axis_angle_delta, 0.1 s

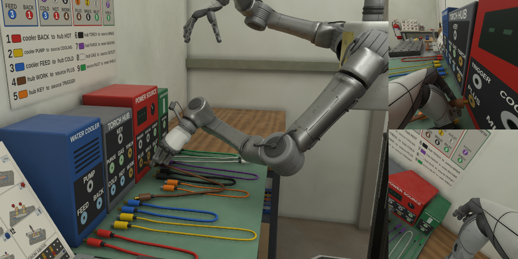R 635 -32 452, 0 0 -100, 100 0 0, 104, tips 9 -10 133, 25 112 135, 7 113 135, -11 113 131. L 731 287 64, 58 -2 -82, 0 -100 3, 6, tips 16 -35 134, 17 -66 135, 7 -49 67, -11 -46 60. Base. Camera 339 1410 507, 21 -94 -27, -97 -22 0

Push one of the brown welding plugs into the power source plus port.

right position: 0.0 0.0 0.0; rotation: -0.96 0.27 -0.02 0.1
left position: 0.8 -0.1 0.0; rotation: 0.71 0.65 0.26 0.1; gripper: 0.0; thumb: 0.5 -4.0 -2.0; index: 0.8 3.8 -2.1; middle: 0.0 0.0 0.0; ring: 0.0 0.0 0.0
base: 0.0 0.0 0.0
